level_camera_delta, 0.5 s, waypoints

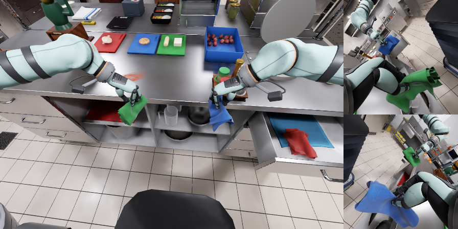R 153 359 288, -1 100 1, -99 -1 10, 2, tips 12 24 106, 20 37 104, 2 40 106. L -144 360 305, 1 100 0, -100 1 6, 2, tips 12 -24 105, 21 -38 104, 4 -41 105. Base. Head 6 46. Camera 1324, -1 82 57, 100 2 0

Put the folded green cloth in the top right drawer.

R500500500499500499498t503524492i496491496m502494497 L500500500500500501498t502480494i495508496m500506497 B498340502 E505498
